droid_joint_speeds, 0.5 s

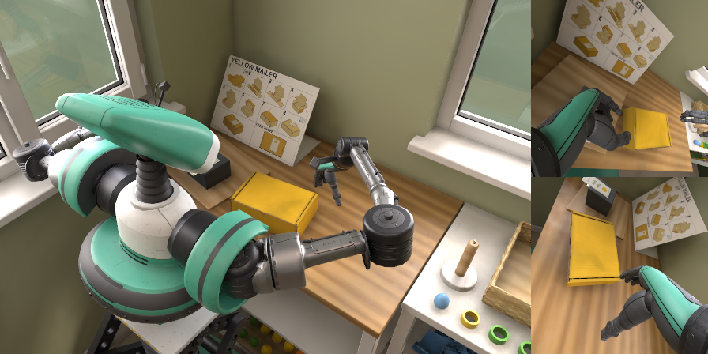R joints 106 48 -105 95 105 -59 -20, 518 -141 967, -9 -18 -98, 44 87 -20, 96, tips 15 -13 123, 21 106 124, 4 106 125, -13 107 122, -28 104 102. L joints -25 71 30 115 108 -53 57, 444 287 1009, 2 -92 -39, -85 -23 48, 22, tips 15 -20 124, 15 -71 125, 6 -44 74, -10 -40 66, -21 -39 59. Torso joints 266. Base. Camera -333 -578 1886, 58 46 -67, 61 -79 -1

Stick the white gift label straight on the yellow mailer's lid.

[0.00, 0.00, 0.00, 0.00, 0.00, 0.00, 0.00, 0.00, 0.000, 0.000, 0.000, 0.000, 0.000, 0.000, 0.000, 0.000, 0.000, 0.000, 0.000, 0.000, 0.000, 0.000, 0.000, -0.39, -0.34, 0.36, 0.01, -0.09, -0.27, 0.77, 0.99, 0.001, -0.017, -0.004, 0.001, 0.016, -0.003, 0.002, 0.000, -0.002, 0.000, 0.000, 0.000, 0.000, -0.001, -0.002, 0.002, 0.000, 0.000, 0.000]
